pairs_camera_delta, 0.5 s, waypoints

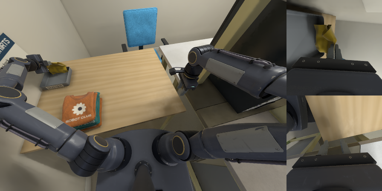R 215 -30 547, 0 53 85, -9 -84 53, 40. L -689 -235 694, -21 -37 90, -14 -90 -41, 3. Base. Head -5 58. Camera 586, 0 -53 -85

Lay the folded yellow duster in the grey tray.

R: position x=+0 y=+0 z=+0 rotation rx=+0.0 ry=-0.1 rz=+0.0 | L: position x=+16 y=+79 z=+10 rotation rx=-16.9 ry=+3.8 rz=-2.3 grip=-3 | base forward=+0 left=+0 turn_left=+0.0
